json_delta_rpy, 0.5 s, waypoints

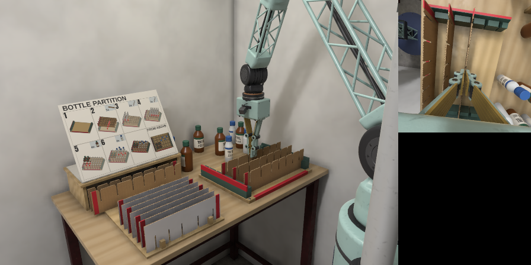R 662 -198 107, 0 0 -100, 100 0 0, 2. Camera -198 757 620, 75 -58 -31, -62 -78 -4

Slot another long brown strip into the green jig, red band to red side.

{"arm": {"position": {"x": 0.1, "y": 0.1, "z": -1.1}, "rotation": {"roll": -0.1, "pitch": 0.1, "yaw": -0.1}, "grip": 0.09}}
